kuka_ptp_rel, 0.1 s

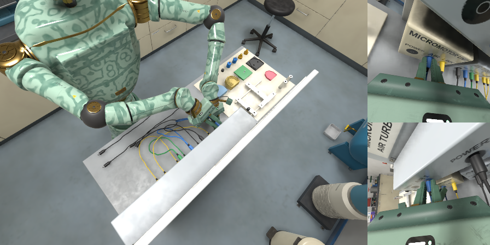R joints 87 -13 -99 62 49 -55 -50, 599 209 168, 71 42 -57, 1 -81 -59, 13. L joints 94 48 -127 96 18 -27 -51, 598 248 49, 71 -26 -65, 0 -93 38, 12. Torso joints 367. Base. Camera 718 -127 855, -29 31 -91, 67 75 4

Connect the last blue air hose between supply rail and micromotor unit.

R: PTP_REL {A1 -0.03, A2 -0.08, A3 -0.01, A4 -0.22, A5 -0.08, A6 0.16, A7 -0.08}
R: GRIP(0.4)
L: PTP_REL {A1 -0.05, A2 -0.01, A3 0.05, A4 0.02, A5 -0.05, A6 -0.01, A7 0.03}
L: GRIP(0.1)
